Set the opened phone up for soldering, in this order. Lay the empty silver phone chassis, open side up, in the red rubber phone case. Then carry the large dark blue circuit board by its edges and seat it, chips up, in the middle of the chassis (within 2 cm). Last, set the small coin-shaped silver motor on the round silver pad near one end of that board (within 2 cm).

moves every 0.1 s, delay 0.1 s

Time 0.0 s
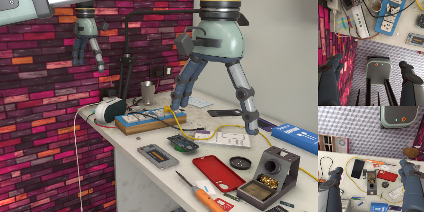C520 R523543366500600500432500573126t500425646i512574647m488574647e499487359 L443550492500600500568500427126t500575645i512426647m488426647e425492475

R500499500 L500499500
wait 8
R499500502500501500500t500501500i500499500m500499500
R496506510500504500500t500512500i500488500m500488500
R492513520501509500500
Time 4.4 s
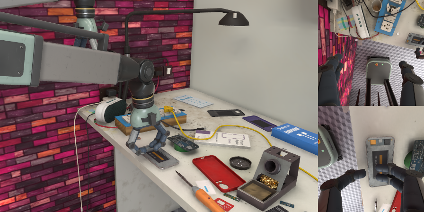C520 R495603443510599507583488555019t500481630i512517630m488517630e472537421 L443550492500600500568500427126t500575645i512426647m488426647e425492475

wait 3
R500498500
hold
hold
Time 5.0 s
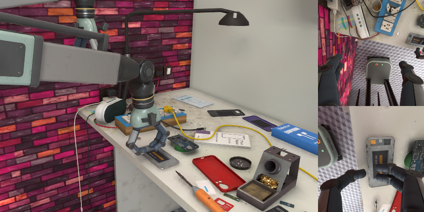C520 R495603443510599507582488555019t500481629i512517630m488517630e472537420 L443550492500600500568500427126t500575645i512426647m488426647e425492475

hold
R500507499
R500514499
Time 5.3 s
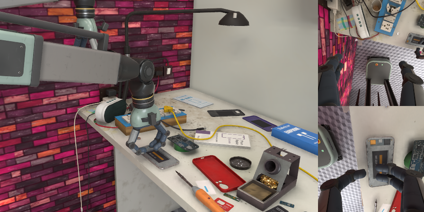C520 R495603443510599507582488555019t500481629i512517630m488517630e472537420 L443550492500600500568500427126t500575645i512426647m488426647e425492475

R500518499
R500516500
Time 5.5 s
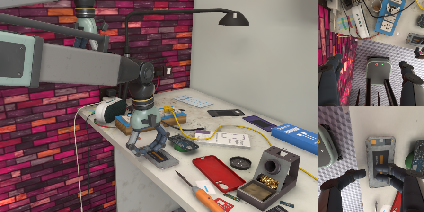C520 R495605443510599507582488555019t500481629i512517630m488517630e472538420 L443550492500600500568500427126t500575645i512426647m488426647e425492475

R500511500
hold
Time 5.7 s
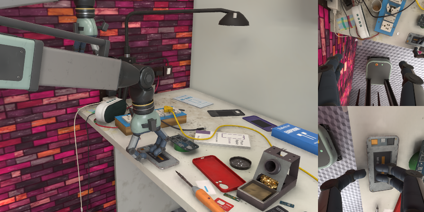C520 R495608443510599507582488555019t500481629i512517630m488517630e472541420 L443550492500600500568500427126t500575645i512426647m488426647e425492475

hold
Rt500505500i500495500m500495500
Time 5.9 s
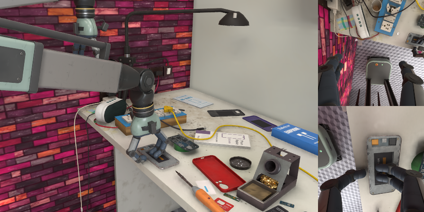C520 R495609443510599507582488555019t500481629i512517630m488517630e473542421 L443550492500600500568500427126t500575645i512426647m488426647e425492475

hold
Ri500495500m500495500
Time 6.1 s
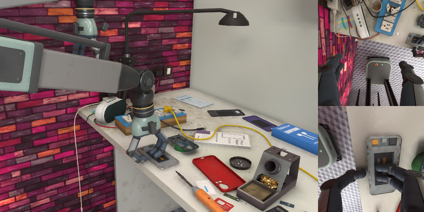C520 R495609443510599507582488555017t500482629i512516630m488516630e473542421 L443550492500600500568500427126t500575645i512426647m488426647e425492475

Rt500503500i500495500m500495500
Rt500503500i500495500m500495500
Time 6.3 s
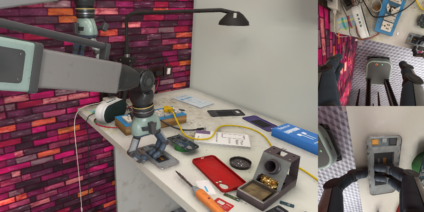C520 R495610443510599507582488555010t500486629i512513630m488513630e473542421 L443550492500600500568500427126t500575645i512426647m488426647e425492475

Rt500500499i500499499m500499499
Rt500506495i500495496m500495496
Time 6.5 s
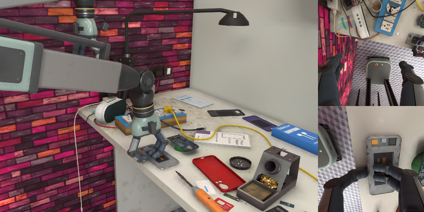C520 R495609443510599507582488555009t500486630i512512631m488512631e473542421 L443550492500600500568500427126t500575645i512426647m488426647e425492475

Rt500511492i500491494m500491494
Rt500512492i500490494m500490494
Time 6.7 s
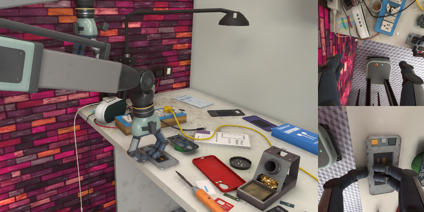C520 R495609443510599507582488555009t500486629i512512631m488512631e473542421 L443550492500600500568500427126t500575645i512426647m488426647e425492475

Rt500513492i500488494m500488494
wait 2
R500496499m500488493
R500492499
R501483499
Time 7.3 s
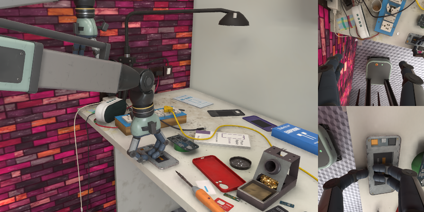C520 R495609443510599507582488555008t500486629i512511631m488511631e472542420 L443550492500600500568500427126t500575645i512426647m488426647e425492475

R502478499
R502481499
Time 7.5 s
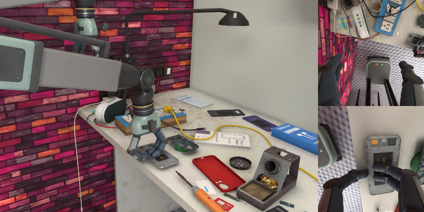C520 R495607443510599507582488555008t500486629i512511631m488511631e472540420 L443550492500600500568500427126t500575645i512426647m488426647e425492475

hold
hold
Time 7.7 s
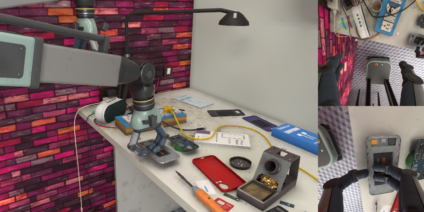C520 R495604443510599507582488555008t500486629i512511631m488511631e473537420 L443550492500600500568500427126t500575645i512426647m488426647e425492475

hold
hold
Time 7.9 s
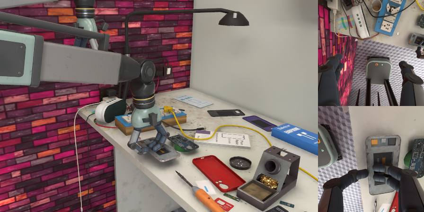C520 R495603443510599507582488555008t500486629i512511631m488511631e473537420 L443550492500600500568500427126t500575645i512426647m488426647e425492475

R505492497500501500500
R512485494
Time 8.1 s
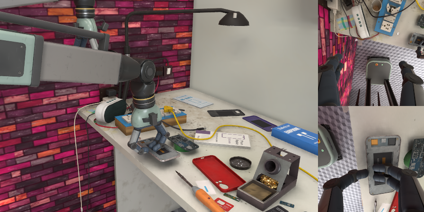C520 R495603443510599507583488555008t500486629i512511631m488511631e473537420 L443550492500600500568500427126t500575645i512426647m488426647e425492475

R523482488500503501500
R532484483499504502500
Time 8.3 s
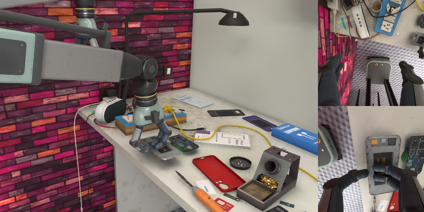C520 R497600441510599507583488554008t500486629i512511631m488511631e474535419 L443550492500600500568500427126t500575645i512426647m488426647e425492475

R541489479499505502500
R546493477498506503500
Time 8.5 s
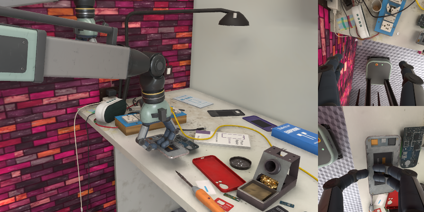C520 R503598439509599506584489552008t500486629i512511631m488511631e478533418 L443550492500600500568500427126t500575645i512426647m488426647e425492475

R548497475498507503500
R549499475498508503500
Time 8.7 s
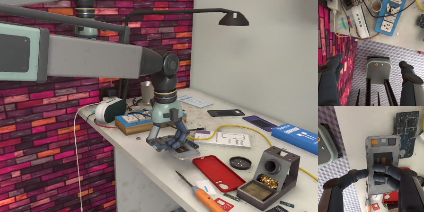C520 R510597435507600505586491550008t500486629i512511631m488511631e485532416 L443550492500600500568500427126t500575645i512426647m488426647e425492475

R548499475498508503500
R548500476498507503500
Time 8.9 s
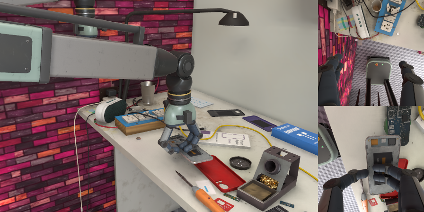C520 R518597431506600503589493546008t500486629i512511631m488511631e494532413 L443550492500600500568500427126t500575645i512426647m488426647e425492475

R543504478498506503500
R538509481499505502500
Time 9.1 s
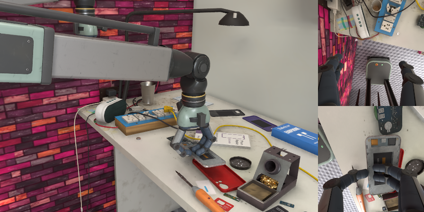C520 R526597427504600502591496542008t500486629i512511631m488511631e502532411 L443550492500600500568500427126t500575645i512426647m488426647e425492475

R527514486499504501500
R517515491
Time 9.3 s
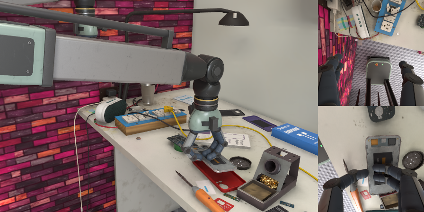C520 R532599424502600501592497540008t500486629i512511631m488511631e509533409 L443550492500600500568500427126t500575645i512426647m488426647e425492475

R508511495
R503506498
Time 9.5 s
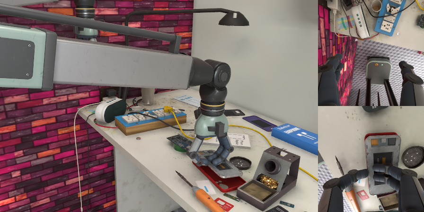C520 R535602422502600501592498538008t500486629i512511631m488511631e513535408 L443550492500600500568500427126t500575645i512426647m488426647e425492475

hold
hold
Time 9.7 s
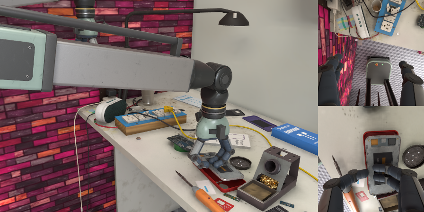C520 R535603422502600501592497538008t500486629i512511631m488511631e513537408 L443550492500600500568500427126t500575645i512426647m488426647e425492475

hold
R499502500t500513492i500488492
R499505500
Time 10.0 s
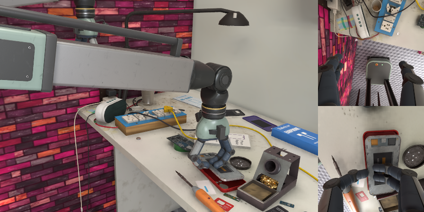C520 R536603422502600501592497538008t500486629i512511631m488511631e513537408 L443550492500600500568500427126t500575645i512426647m488426647e425492475

R499507500
R499508500
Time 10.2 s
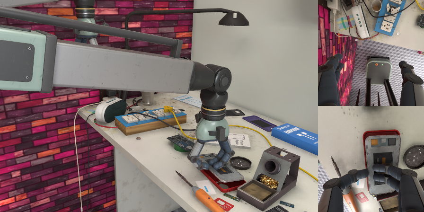C520 R535604422502600501592497538008t500486629i512511631m488511631e513538408 L443550492500600500568500427126t500575645i512426647m488426647e425492475

R500507500
R500505500
